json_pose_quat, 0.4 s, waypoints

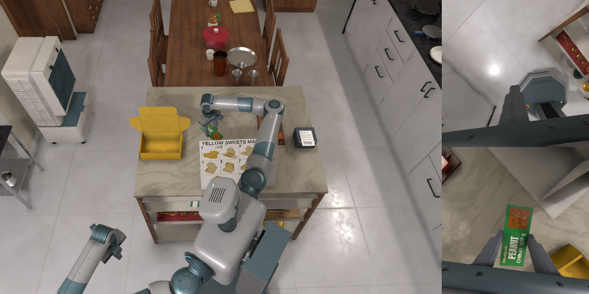R 482 -569 146, -5 -7 -100, 28 96 -8, 56. L 436 261 185, 0 0 -100, 0 -100 0, 0. Base. Camera -131 411 1637, 28 -50 -82, -85 -52 3
{"right": {"position": [0.482, -0.569, 0.146], "rotation": [0.019, -0.143, -0.989, 0.036], "gripper": 0.056}, "left": {"position": [0.436, 0.261, 0.185], "rotation": [0.001, -1.000, 0.001, -0.001], "gripper": 0.000}, "base": [0.000, 0.000, 0.000]}

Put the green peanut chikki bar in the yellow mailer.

{"right": {"position": [0.606, -0.438, 0.135], "rotation": [0.009, 0.100, -0.995, 0.014], "gripper": 0.044}, "left": {"position": [0.436, 0.262, 0.185], "rotation": [0.000, -1.000, 0.001, -0.001]}}
